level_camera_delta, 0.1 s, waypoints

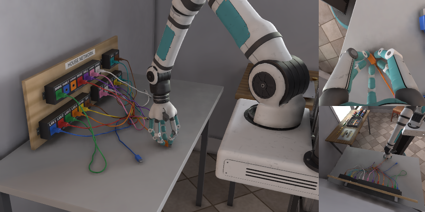R 42 680 1192, 13 98 -14, -67 19 72, 30, tips 0 -23 147, 22 -7 147, 14 19 147, -14 19 147, -22 -7 146. Base. Camera 707, 1 41 91, 100 -3 0

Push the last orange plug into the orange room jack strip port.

R502508498500500500501t500501499i500500500m500500500r500500500l500500500 B500500500
